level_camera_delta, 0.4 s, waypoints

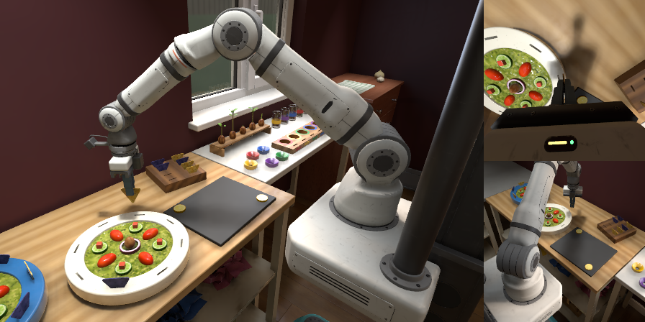R -307 487 750, 1 100 0, -2 0 100, 2. Base. Camera 1406, 1 45 89, 100 -3 0

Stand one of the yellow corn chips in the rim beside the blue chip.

R468504335500552500504 B500500500
